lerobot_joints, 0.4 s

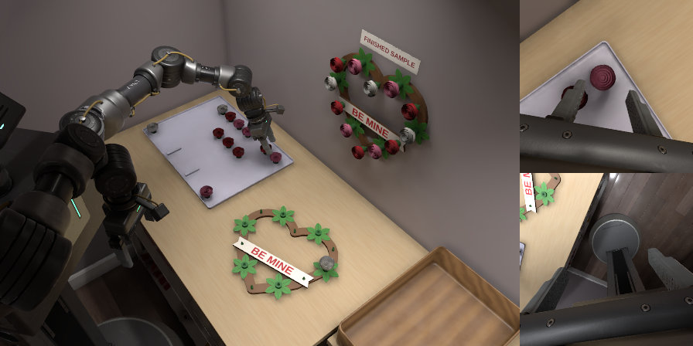R joints 135 0 -87 116 -69 41 -145, 316 21 418, 0 0 -100, 0 -100 0, 110. L joints 71 82 -89 73 -52 5 84, 461 704 93, 34 0 -94, 2 -100 0, 57. Torso joints 772. Base. Camera 700 -454 1190, -16 67 -72, 98 22 -2
{"right_j1.pos": 135.2, "right_j2.pos": 0.2, "right_j3.pos": -86.5, "right_j4.pos": 116.0, "right_j5.pos": -68.9, "right_j6.pos": 41.2, "right_j7.pos": -144.8, "right_grip.pos": 100, "left_j1.pos": 70.9, "left_j2.pos": 81.9, "left_j3.pos": -88.7, "left_j4.pos": 73.1, "left_j5.pos": -52.3, "left_j6.pos": 5.1, "left_j7.pos": 83.9, "left_grip.pos": 52, "t1.pos": 771.9, "forward.pos": 0.0, "left.pos": 0.0, "turn_left.pos": 0.0}

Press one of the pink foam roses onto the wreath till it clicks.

{"right_j1.pos": 135.3, "right_j2.pos": 0.2, "right_j3.pos": -86.6, "right_j4.pos": 115.9, "right_j5.pos": -68.9, "right_j6.pos": 41.2, "right_j7.pos": -144.8, "right_grip.pos": 100, "left_j1.pos": 66.4, "left_j2.pos": 87.9, "left_j3.pos": -89.9, "left_j4.pos": 64.2, "left_j5.pos": -48.6, "left_j6.pos": 15.1, "left_j7.pos": 75.5, "left_grip.pos": 52, "t1.pos": 771.9, "forward.pos": 0.0, "left.pos": 0.0, "turn_left.pos": 0.0}
